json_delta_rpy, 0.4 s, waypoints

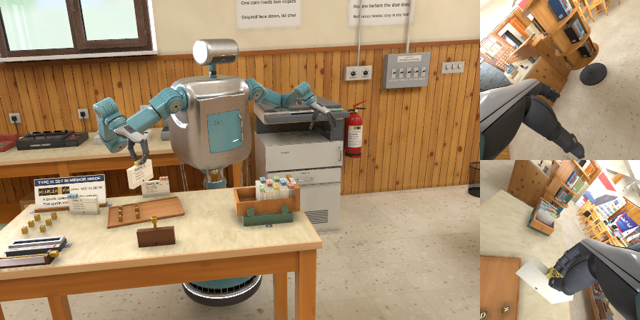R 286 -517 255, 0 0 -100, 87 50 1, 13, tips 16 32 124, 21 60 125, 5 60 126. L 344 469 221, 0 0 -100, -85 -52 -1, 96, tips 15 12 123, 21 -106 124, 4 -106 125. Base. Camera 1526 -997 631, -76 58 -30, 62 78 -5

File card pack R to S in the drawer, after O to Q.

{"right": {"position": {"x": 1.5, "y": 1.9, "z": 1.4}, "rotation": {"roll": -0.1, "pitch": 0.1, "yaw": 0.0}, "grip": 0.01, "thumb": {"thumb_x": 1.6, "thumb_y": 19.2, "thumb_z": -7.4}, "index": {"index_x": -0.8, "index_y": -13.0, "index_z": -4.7}, "middle": {"middle_x": 0.2, "middle_y": -7.8, "middle_z": -3.2}}, "left": {"position": {"x": 1.4, "y": 1.0, "z": -0.9}, "rotation": {"roll": -0.6, "pitch": 0.1, "yaw": 0.0}}, "base": {"forward": 23.4, "left": 43.4, "turn_left": 9.0}}
